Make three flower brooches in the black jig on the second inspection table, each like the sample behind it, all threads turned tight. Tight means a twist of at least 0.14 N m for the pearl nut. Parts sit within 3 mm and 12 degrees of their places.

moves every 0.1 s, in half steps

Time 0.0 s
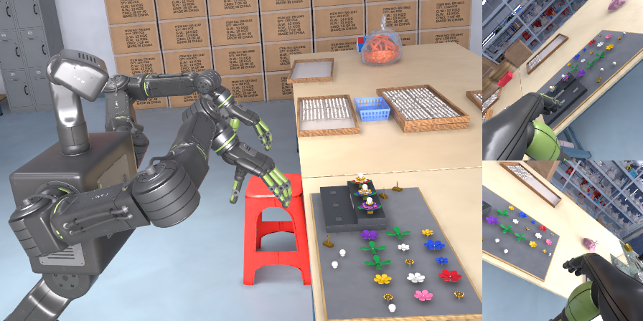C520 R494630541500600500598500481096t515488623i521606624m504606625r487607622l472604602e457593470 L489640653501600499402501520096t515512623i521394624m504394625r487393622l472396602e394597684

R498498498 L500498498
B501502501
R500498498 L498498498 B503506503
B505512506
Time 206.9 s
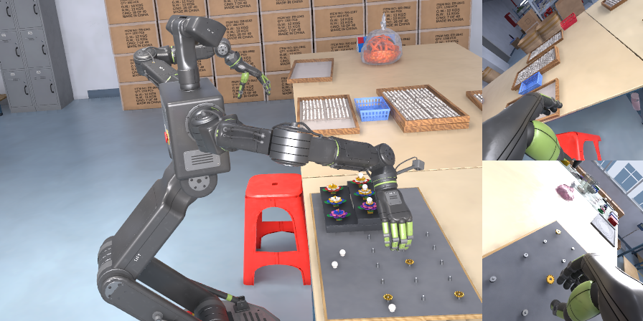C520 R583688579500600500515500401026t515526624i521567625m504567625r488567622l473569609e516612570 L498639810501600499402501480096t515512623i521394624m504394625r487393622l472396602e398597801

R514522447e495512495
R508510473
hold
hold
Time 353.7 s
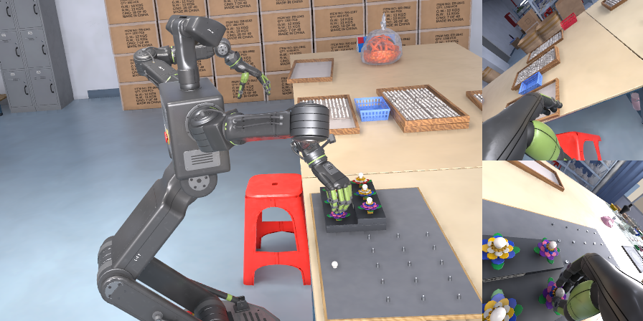C520 R552685636500600499569499428013t515532624i521561625m504560625r487559622l473561610e529605586 L498640810501600499402501480096t515512623i521394624m504394625r487393622l472396602e399597801

Rt500503500i500496500m500497500
Rt500499500i501500500m501500500
Rt500504499i500498499m500500499r500496500l500496500
R502500498502520500500t500505498
R502500498502558500500t500506498i499497499m500498499
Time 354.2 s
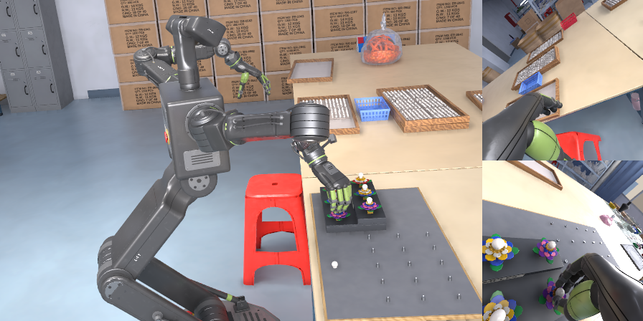C520 R552685636500600500565500424010t515534624i521559625m504559625r487555622l473558610e530605587 L498640810501600499402501480096t515512623i521394624m504394625r487393622l472396602e399597801

R502498498500588500500m500498500e532508550
R502498498498600500500t501504499i500497499
R502500498500600500500m500497499
R500500498500598500500m500496499
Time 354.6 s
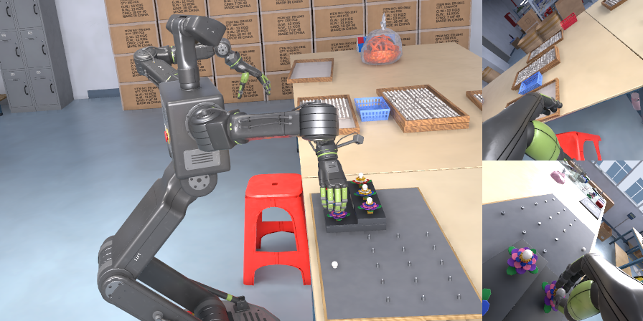C520 R552685636500600500499500400009t514535623i521558625m504559625r487554622l473557610e535608595 L498640810501600499402501480096t515512623i521394624m504394625r487393622l472396602e398597801

R499498496500598500500e508514513
R499500496500598500500t502504499i500499500
R499500496500600500500l500499500
R499500496500600500500t502505499r500499500
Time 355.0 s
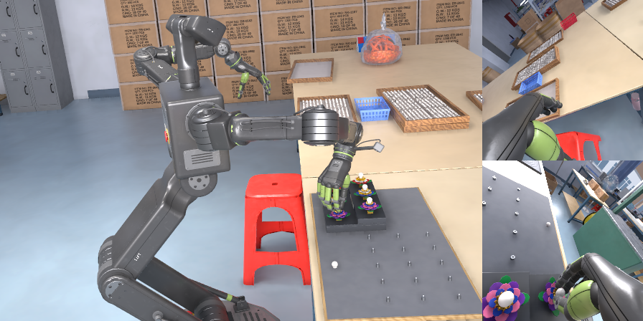C520 R552685636500600499431499428008t515535623i521558625m504558625r487554622l473556610e536612595 L498640810501600499402501480096t515512623i521394624m504394625r487393622l472396602e398596801

R499500496502600498500t501505499i500498499
R497500496502598498500e478504463
R497498496500598500500
R497498496500600500500i499498500
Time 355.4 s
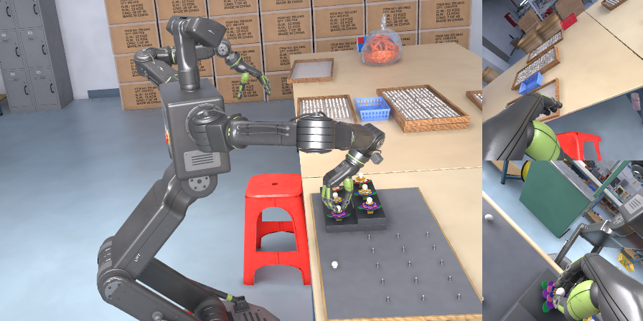C520 R552685636500600499400500495008t515535624i521558624m504558625r487553622l473556610e531614588 L498640810501600499402501480096t515512623i521394624m504394625r487393622l472396602e399598801

R498500498500598500500m501497498
R498500498500598500500
R498500498500598498500
R498500498502600498500e434498437
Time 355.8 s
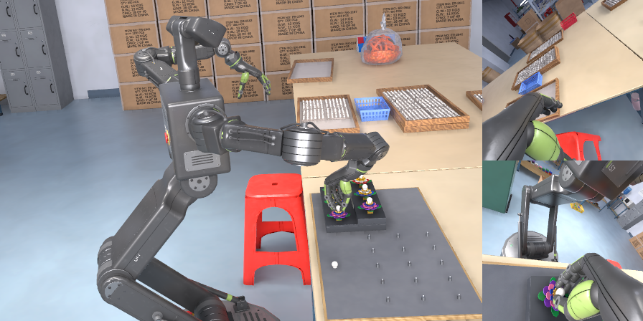C520 R551685636500600499424500565008t515535624i521558625m504558625r487553622l473556610e521615575 L498640810501600499402501480096t515512623i521394624m504394625r487393622l472396602e399597801

R498500498502600498500
R498500500500598498500
R498500500500596498500
R500500500500592500500
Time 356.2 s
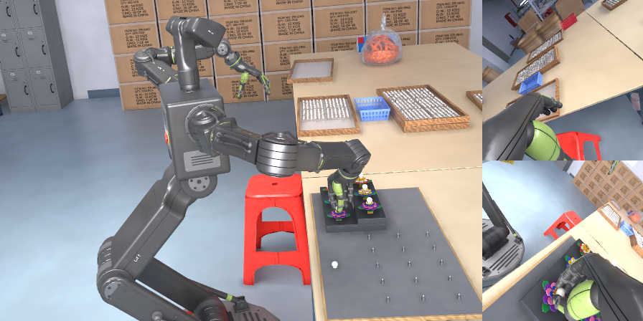C520 R551685636500600499489501599008t515535624i521558625m504558625r487553622l473556610e505616563 L498639810501600499402501480096t515512623i521394624m504394625r487393622l472396602e399598801

R500498500502580500500t501503499m500497499
R500500500502546498500t500501500i500499500m500499500
R500500500500506500500t500499500i500501500m500501500r500501500l500501500
R502500498498460500500t500497500i500504500m500504500r500504500l500504500
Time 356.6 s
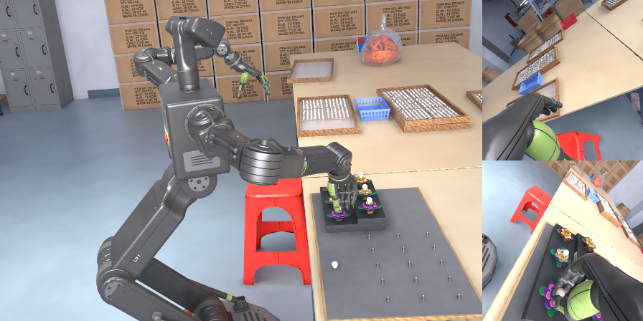C520 R551685636500600500524500597010t515534624i521558625m504559625r487554622l473556610e498617559 L498639810501600499402501480096t515512623i521394624m504394625r487393622l472396602e399598801

R502500498500426500500t500495500i500507500m500506500r500507500l500506500
R502500498500408502500t500494500i500508500m500507500r500509499l501509500
R502500500500396502500i500505500r500508500
R502500500500392500500i500502500m500502500r500507500l500507500
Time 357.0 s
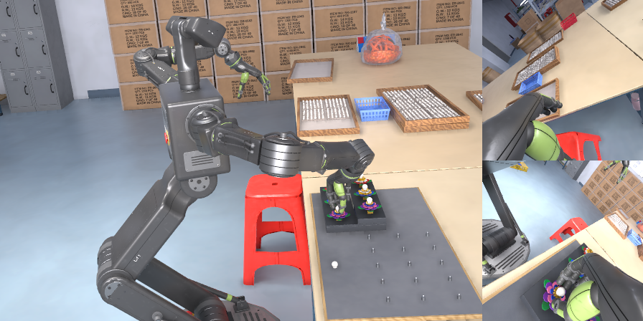C520 R551685635500600500460500592023t515528624i521567625m504566625r487563621l473565610e511616567 L498639810501600500402501480096t515512623i521394624m504394625r487393622l472396602e399598801

R502498500500392500500
R502498500500392502500e573492570
R502500500498392502500
R502500498498392500500t500500501
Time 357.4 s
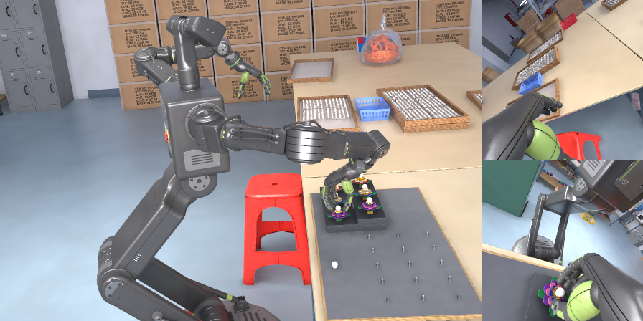C520 R552685636500600501406500533024t515528624i521567625m504566625r487567621l473569610e526615581 L498639810501600499402501480096t515512623i521394624m504394625r487393622l472396602e399597801

R502500498498394500500
R502498498498392498500e537484557
R502498500498390498500
R502498500500392500500
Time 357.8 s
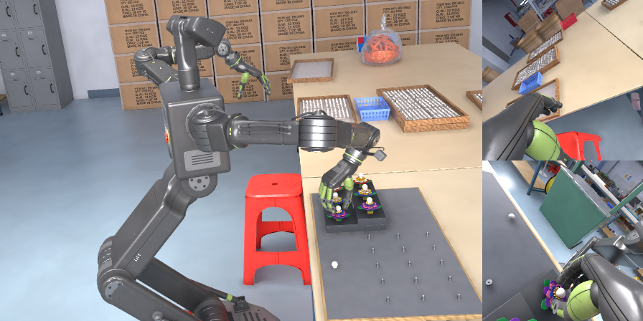C520 R552685636500600500411500454024t515528625i521567625m504566625r487567621l473569610e534613592 L498640810501600499402501480096t515512623i521394624m504394625r487393622l472396602e399597801

R500498500500392500500e512482525
R500498500500392500500
R500498500500392500500e501474510
R500500500500394500500
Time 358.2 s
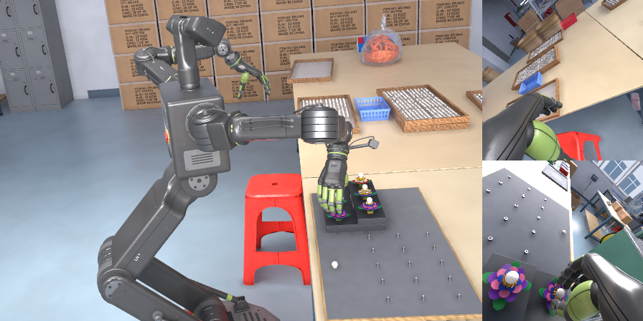C520 R552685636500600500473500404024t515528625i521567625m504566625r487567621l473569610e536609596 L498640810501600499402501480096t515512623i521394624m504394625r487393622l472396602e399597801

R500498500500394500500
R498498500500426500500
R498498498500470500500
hold
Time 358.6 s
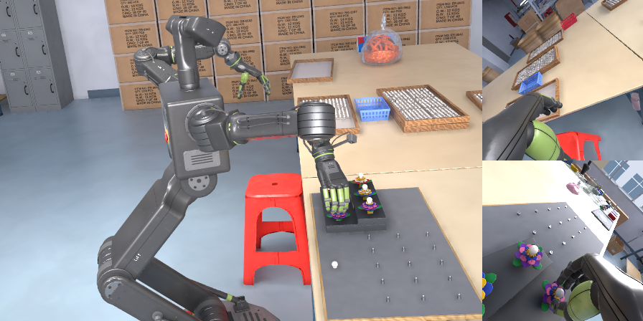C520 R552685636500600500527500404024t515528625i521567625m504566625r487567621l473569610e534606593 L498640810501600499402501480096t515512623i521394624m504394625r487393622l472396602e399597801

R502500500
Rt500497500i500502500m500502500r500502500l500502500
R500500498500524500500t500495500i500505500m500505500r500505500l500505500
R500500498500556500500
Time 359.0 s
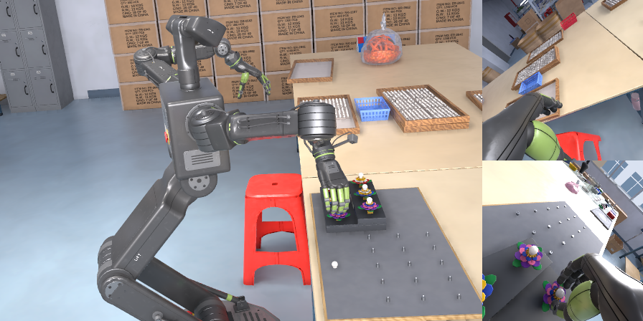C520 R552685636500600500520500402028t515525625i521569625m504568625r487569622l473571610e534607594 L498640810501600499402501480096t515512623i521394624m504394625r487393622l472396602e399597801

R500500498500574500500e511506519
R500500498500578500500
R502498498500576500500
R500498498500576500500
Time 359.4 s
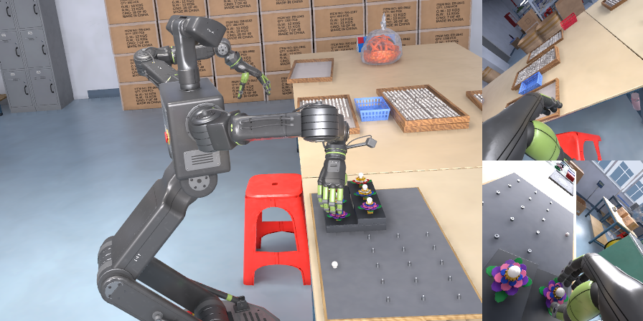C520 R552685636500600500464500407034t514523625i521572625m504571625r487572622l473574610e536609596 L498640810501600499402501480096t515512623i521394624m504394625r487393622l472396602e399597801

R497500496500554500500
R497500494500522500500
hold
hold
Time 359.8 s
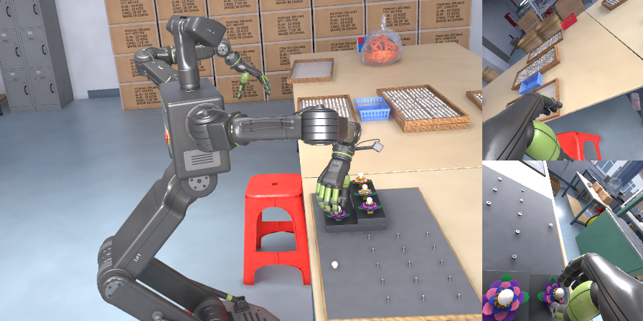C520 R552685636500600500442500419034t514523625i521572625m504571625r487572622l473574610e536611596 L498640810501600499402501480096t515512623i521394624m504394625r487393622l472396602e399597801

R500504498
R500512498
R500512498
hold
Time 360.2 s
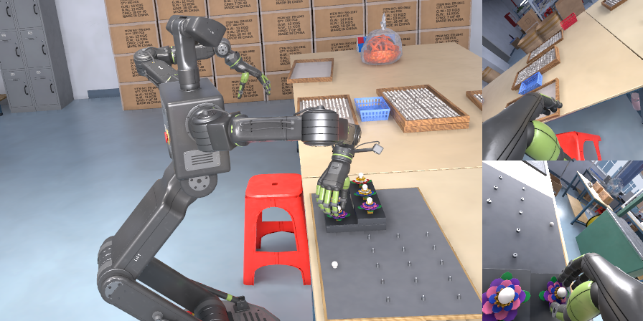C520 R552687636500600500442500419034t514523625i521572625m504571625r487572622l473574610e536611596 L498640810501600499402501480096t515512623i521394624m504394625r487393622l472396602e399597801

hold
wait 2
Rt501507500i500496500m500495500r500495500l500494500
Rl500491500
Rt500507500i500496500m500495500r500495500l500496499
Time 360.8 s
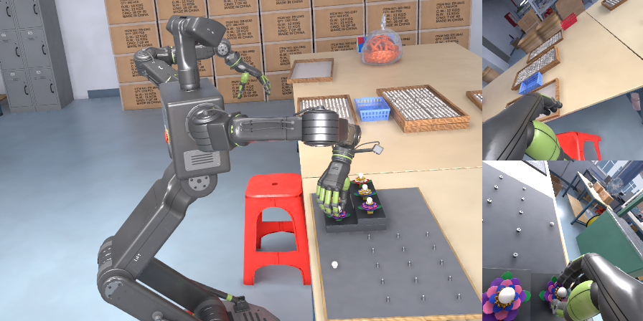C520 R552687636500600500442500419025t515528625i521568625m504567625r487568622l473567610e536611596 L498640810501600499402501480096t515512623i521394624m504394625r487393622l472396602e399597801

Ri500496500m500495500r500495500l500496499
Rt500500499i500496500m499500500
Ri500495500
Rt500506499i500499500m500498499r500497500l500498500
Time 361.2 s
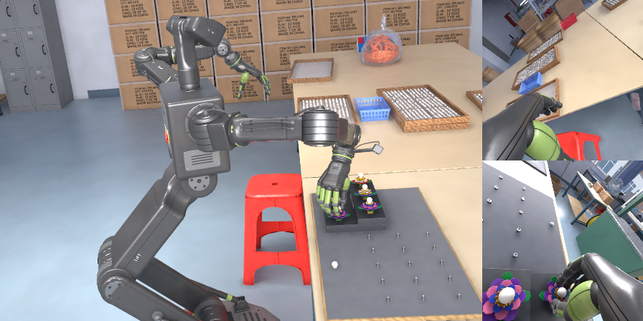C520 R552687636500600500442500419023t515527624i521565626m503567625r487563622l473565609e536611596 L498640810501600499402501480096t515512623i521394624m504394625r487393622l472396602e399597801

Ri500501499
R500500498500504500500
R500500498500520500500
R500500498500534500500
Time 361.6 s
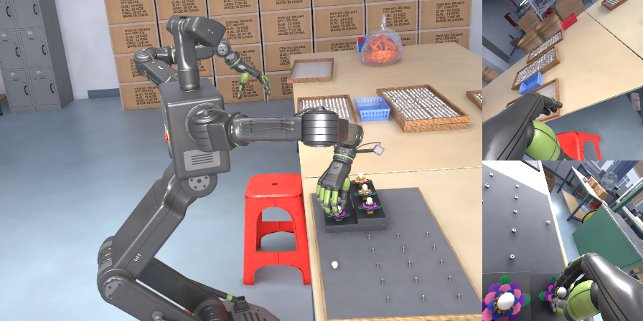C520 R552687636500600500434500425023t515529625i521566625m504568626r487561622l473563609e536612596 L498640810501600499402501480096t515512623i521394624m504394625r487393622l472396602e399597801

R500500498500538500500
R500500498500532500500t500504499
R500500498502518500500t500500499i500501500m500499499r500504500l500503501
R500500498502506500500t500496500i500504501m500502500r500508500l500508501
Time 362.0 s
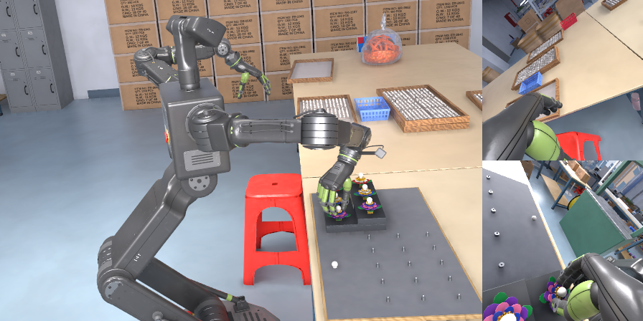C520 R552687636500600500421500439023t515529625i521567625m504568626r487563622l472565609e535613594 L498640810501600499402501480096t515512623i521394624m504394625r487393622l472396602e399597801

Rt500493500i500505501m500504500r500510500l500510500
R500500498m500504500
hold
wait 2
R500496498
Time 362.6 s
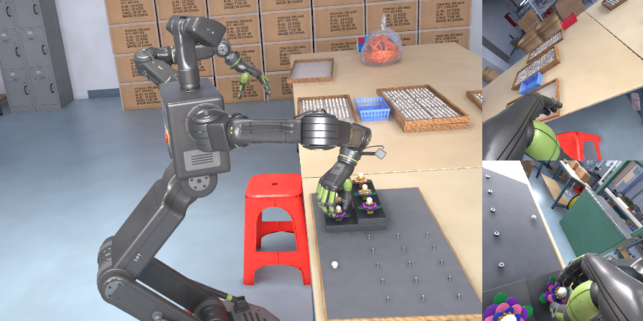C520 R552687636500600500421500439034t515522625i521571626m504572625r487572622l472574609e535613594 L498640810501600499402501480096t515512623i521394624m504394625r487393622l472396602e399597801

R500490498
R500486498
R500490500
hold
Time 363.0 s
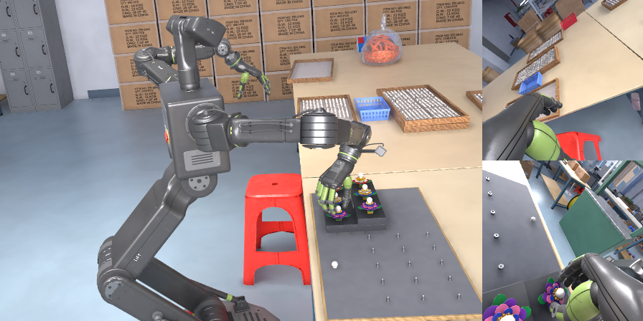C520 R552685636500600500421500439034t515522625i521571626m504572625r487572622l472574609e535612594 L498640810501600499402501480096t515512623i521394624m504394625r487393622l472396602e399597801

hold
R500498498
Rt500508500i500493500m500494500r500494500l500494500
R500498500t500513500i500487500m500488500r500488500l500488500
R500498500i500488500m500488500r500488500l500488500
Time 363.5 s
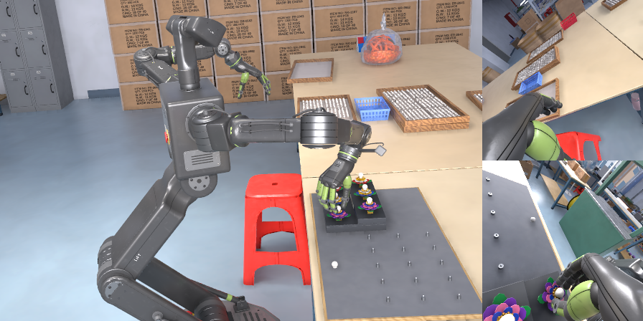C520 R552685636500600500421500439017t515531625i521563626m504564626r487564622l472566609e535612594 L498640810501600499402501480096t515512623i521394624m504394625r487393622l472396602e399597801

Rt500506500m500494500r500494500l500495500
Rt500502499r500497500l500497500
Rt501506498i500496499m500499499r500494500l500494500
R500498498500508500500t501505498i500497499m500500499
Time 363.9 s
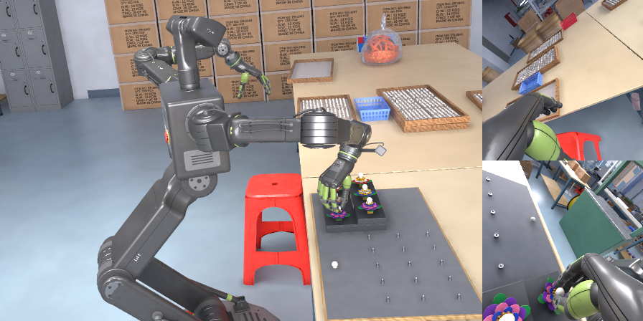C520 R552685636500600500421500439009t515535624i521559626m504560625r487557622l472559609e535612594 L498640810501600499402501480096t515512623i521394624m504394625r487393622l472396602e399597801

R500498498500542500500i500496499m500499500l500495500e495496491
R499500496500580500500m500499500
R497500496500598500500
R497500496500602500500
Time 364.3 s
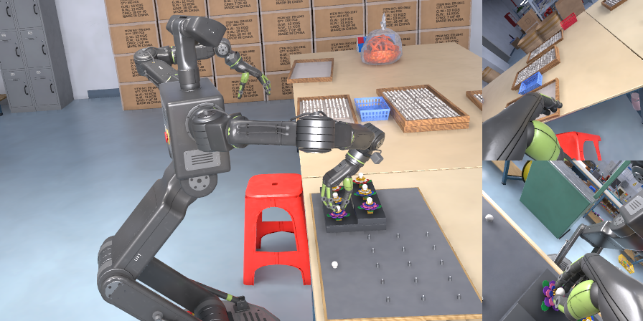C520 R551685636500600500400500494009t514535624i521558626m504559625r487554622l472555609e532613589 L498640810501600499402501480096t515512623i521394624m504394625r487393622l472396602e399597801

R497500496500600500500
R498500498500600500500t502505499
R498500498500600498500i499496498m500498499r500499500
R498500498502600498500t502506498e436502435
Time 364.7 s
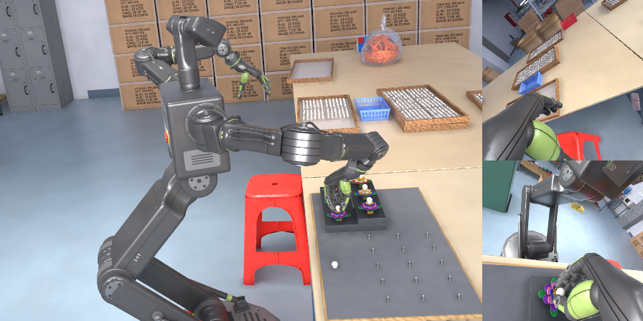C520 R551685635500600499424501565008t514535624i521558625m504559625r487553622l472555609e522615576 L498640810501600499402501480096t515512623i521394624m504394625r487393622l472396602e399597801

R498498500502600498500t502507498i499495498
R496498501502594500500t502505499i500497499
R498498500502558500500t500501500i500499500m500499500
Rt500499500i500501500m500501500r500502500l500501500
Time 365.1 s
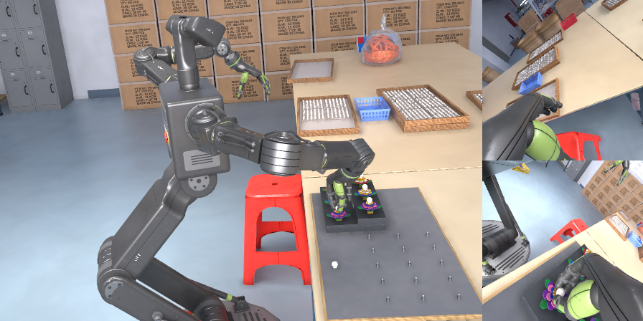C520 R551685636500600500469500595009t514535624i521559625m503559625r487553622l472555609e509616566 L498639810501600499402501480096t515512623i521394624m504394625r487393622l472396602e399597801

Rt500497500i500503500m500503500r500504500l500504500
Rt501495500i500505500m500506500r500506500l500506500
R500500500500500500500t501493500i500508500m500507500r500509499l500512500
Rt501495500i500506500m500504500r500508500
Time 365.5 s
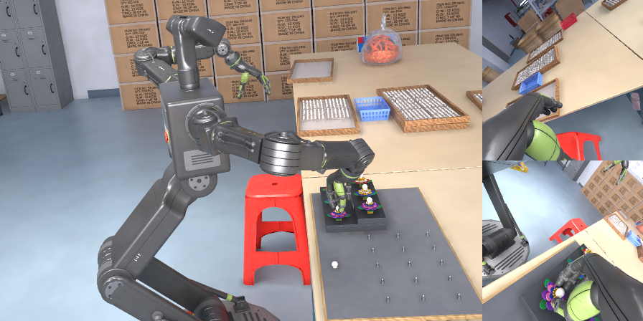C520 R551685636500600500469500595022t514529624i521565625m503566625r487561621l472565609e509616565 L498640810501600499402501480096t515512623i521394624m504394625r487393622l472396602e399597801

Ri500503500r500508500
R500500500500492500500
R500500498500456500500
R502498498500418500500e559490546
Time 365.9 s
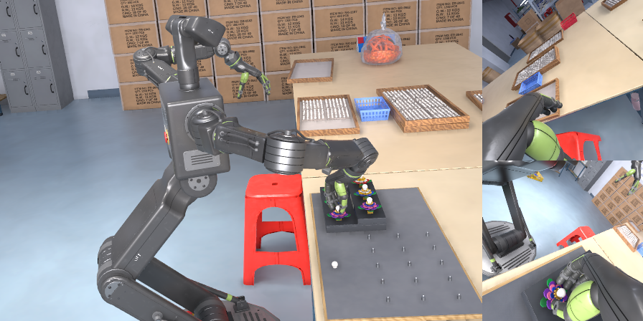C520 R551685635500600500448500586024t515527624i521567625m503566625r487567621l472569609e512616567 L498639810501600499402501480096t515512623i521394624m504394625r487393622l472396602e399597801

R502498502500400500500
R502500502500396500500
R502500500498394500500
R502498500498402500500e552488565
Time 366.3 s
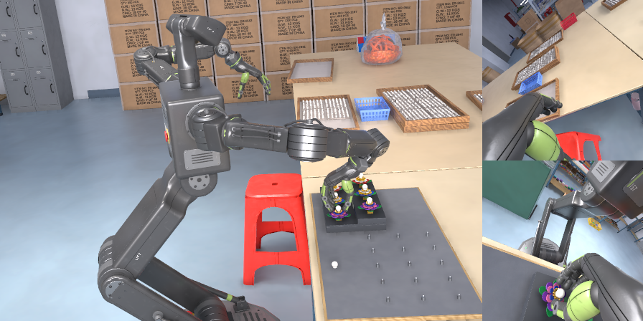C520 R551685636501600500403500525024t515527624i521567625m503566625r487567621l472569609e526615581 L498640810501600499402501480096t515512623i521394624m504394625r487393622l472396602e398596801

R502498500500440502500
R502496498500478500500
hold
hold
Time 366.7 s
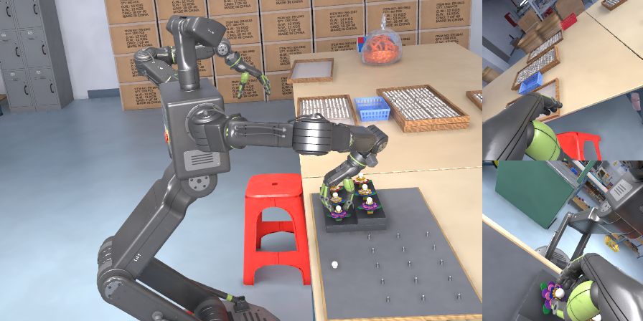C520 R552685636500600500400500507024t515527624i521567625m503566625r487567621l472569609e530613586 L498640810501600499402501480096t515512623i521394624m504394625r487393622l472396602e399597801

hold
hold
R500500502
R501498504t500505500i500495500m501494500r500494500l501494500
Rt500510500m501490500r500490500
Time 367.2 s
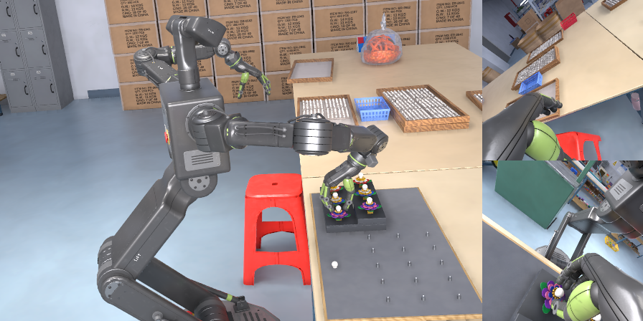C520 R552685636500600500400500507022t515528624i521566625m504565625r487566621l472567609e530613586 L498640810501600499402501480096t515512623i521394624m504394625r487393622l472396602e399597801

Rt500504500i500495500m500495500r500495500l500494500
Rt500504500i500495500m500496500r500495500l500495500
Rt500499500m499500500r500497500l500495500
Rt501508498i500496499m500498500r500495500l500496500
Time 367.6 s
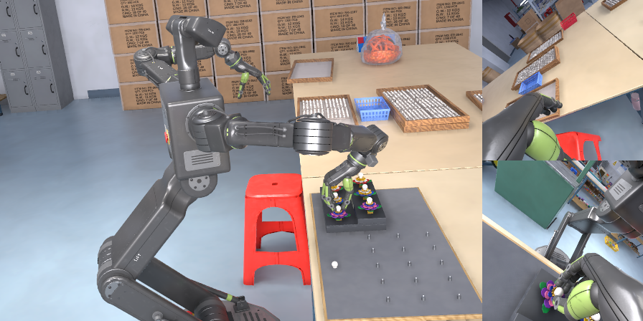C520 R552685636500600500400500507011t515533624i521560626m504558625r487558622l472560609e530613586 L498640810501600499402501480096t515512623i521394624m504394625r487393622l472396602e399597801

Rt502515495i499494497m500497498
Rt501510497i499497498m500498499
Ri499495498m500498499
Rt501509497i500492497m501497499
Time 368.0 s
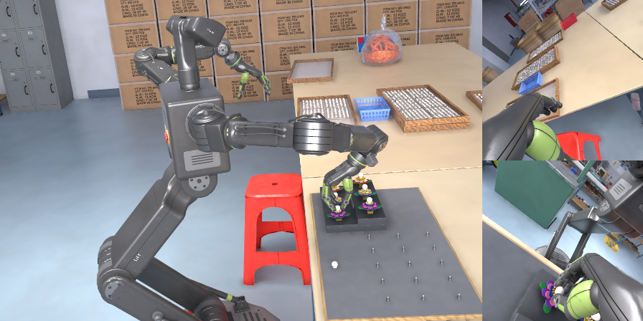C520 R552685636500600500400500507008t515537623i521561625m504558625r487555621l472557609e530613586 L498640810501600499402501480096t515512623i521394624m504394625r487393622l472396602e399597801

R500500498500508500500t501511496i500491497
R500500498500546500500
R499500496500586500500t502512496m500496498r500499500l500499500
R497500494500604500500t503513496i499491497m500495498
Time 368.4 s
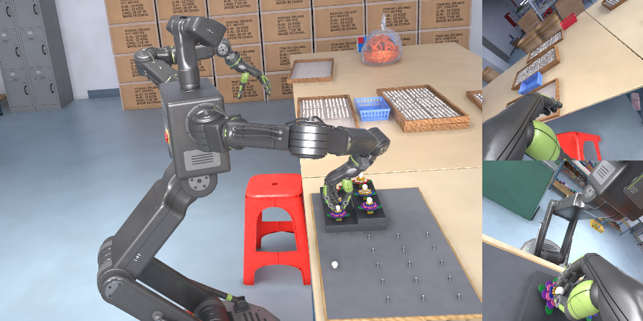C520 R552685636500600500408500540007t514537623i522560625m504558625r487554621l472557609e526614580 L498640810501600499402501480096t515512623i521394624m504394625r487393622l472396602e399597801

R495500495500606500500t504515495i499490497m500494498
R495498497502606500500t504517494i499489497m500494498
R496498499502606500500t505518493i499489496m500493497
R496500499500606500500t505519493i499488496m500492497r500499500l500499500
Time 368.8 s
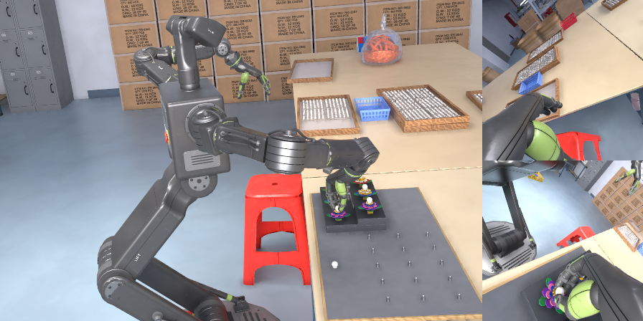C520 R551685635500600500465500594006t513537623i522559625m504558625r487554621l472556609e510616566 L498640810501600499402501480096t515512623i521394624m504394625r487393622l472396602e399597801

R496500499500596500500t505518493e427504458
R498498500502538498500
R500498500502476498500t505513495i499491497m501494498
R502500500500466500500t501505498i499497499m500498499
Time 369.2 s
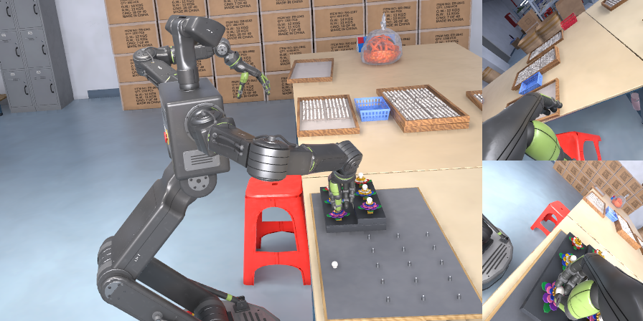C520 R551684635500600500495500600005t514538623i522559625m503557625r487553621l472555609e503616562 L498639810501600499402501480096t515512623i521394624m504394625r487393622l472396602e398597801

Rt499499500i500501500m500502500r500501500l500501500
Rt499498500i500503500m500504500r500504500l500504500
Rt499496500i500505500m500506500r500506500l500506500
Rt500492500i500507499m500509500r500513500l500510500
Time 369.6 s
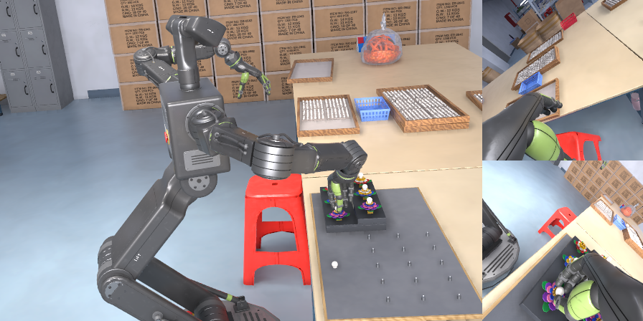C520 R551685635500600500488500599012t513534624i522562625m503560625r487556621l472559609e504616562 L498639810501600499402501480096t515512623i521394624m504394625r487393622l472396602e399597801

Rt501493501i499504500
Rm501504500l500507500
R502500500500494500500m501500500
R502500500500464500500t501499500
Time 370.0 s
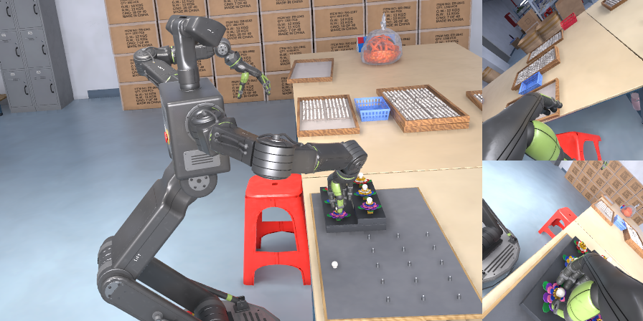C520 R551685635500600500487500599024t514527624i521566625m504567625r487567621l472568609e505616563 L498639810501600499402501480096t515512623i521394624m504394625r487393622l472396602e399597801

R502500500500430500500e556488538
R504500501500414500500
R506498501500410500500
R502498502498410502500
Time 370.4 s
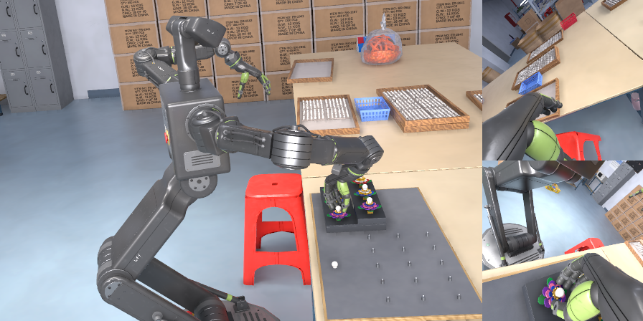C520 R551685636500600500433500574024t515527624i521566625m504566625r487567621l472569609e518614572 L498640810501600499402501480096t515512623i521394624m504394625r487393622l472396602e399597801

R502498502498410500500
R502500502500408500500
R500498502500414500500
R500498500500446500500
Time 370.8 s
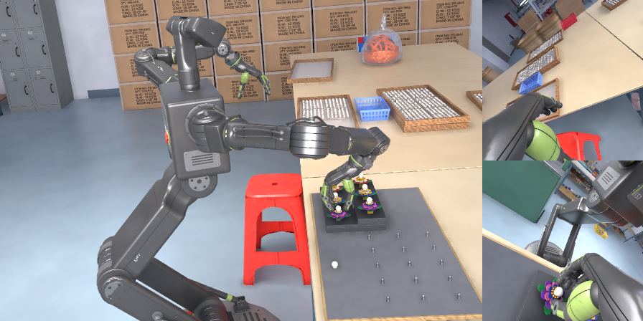C520 R552685636500600501401500516024t515527624i521566625m504566625r487567621l472569609e529614584 L498640810501600499402501480096t515512623i521394624m504394625r487393622l472396602e399597801

R500500500498480500500
R500500498
hold
hold
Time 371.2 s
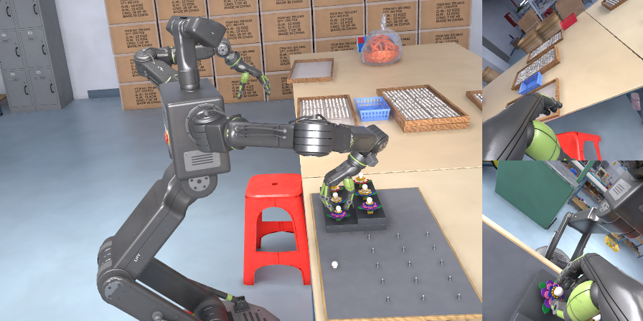C520 R552685636500600500400500507024t515527624i521566625m504566625r487567621l472569609e530614586 L498640810501600499402501480096t515512623i521394624m504394625r487393622l472396602e399597801

hold
R500498498
Rt500506500i500495500m500495500r500494500l501494500
Rt500510500m500490500r500490500
Rt500505500i500494500m500496500r500495500l500494500
Rt500504500i500494500m500495500r500495500l500495500
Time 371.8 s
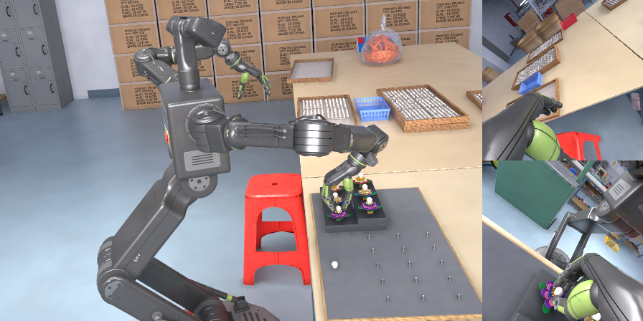C520 R552685636500600500400500507011t515534624i521562626m504559625r487559622l473563609e530614586 L498640810501600499402501480096t515512623i521394624m504394625r487393622l472396602e399597801

Rt501503499i500497499m500499500r500496500l500494500
Rt501512496i500495498m500497499
Rt502517494i499493497m500497499
Ri499492497
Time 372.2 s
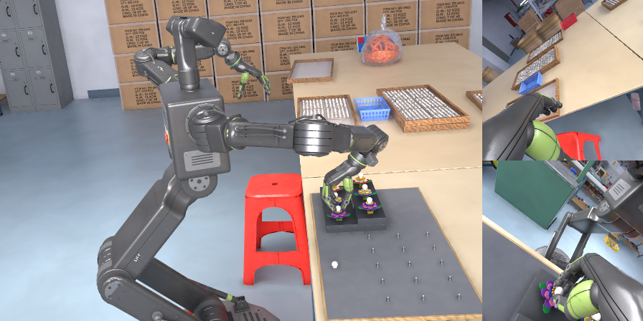C520 R552685636500600500400500507008t515537623i521561626m504558625r487556622l473557609e530614586 L498640810501600499402501480096t515512623i521394624m504394625r487393622l472396602e399597801

R500498498502508500500i499490496m500496498r500499500l500499500
R499498496502544500500i499489497m500495498
R497500494500584500500r500499500e460498449
R497500494500604500500t503514495i499489496
